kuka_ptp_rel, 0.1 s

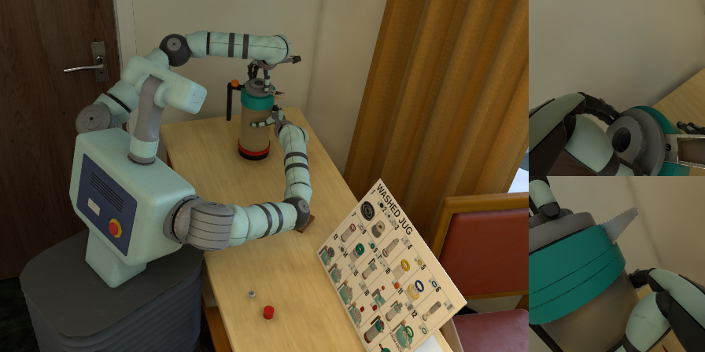R joints 77 24 -44 69 102 -37 52, 646 126 159, -26 91 -32, 96 27 0, 81, tips 13 -22 96, 18 101 97, 3 102 98. L joints 134 35 -104 57 145 -135 165, 643 138 282, 0 0 -100, -27 -96 0, 72, tips 13 3 104, 18 -82 105, 4 -82 105. Torso joints 137. Base. Camera -499 -942 1290, 56 50 -67, 71 -70 7

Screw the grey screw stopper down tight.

R: SET_thumb({thumb_x -0.4, thumb_y 1.2, thumb_z 2.2})
R: SET_index({index_x 0.1, index_y -1.7, index_z 2.1})
R: SET_middle({middle_x 0.0, middle_y -1.7, middle_z 1.8})
L: PTP_REL {A1 -0.17, A2 0.96, A3 0.78, A4 1.53, A5 -1.40, A6 0.74, A7 -1.12}
L: GRIP(67.3)
L: SET_thumb({thumb_x -0.1, thumb_y -4.6, thumb_z -0.2})
L: SET_index({index_x 0.0, index_y 2.9, index_z 0.0})
L: SET_middle({middle_x 0.0, middle_y 3.5, middle_z 0.0})
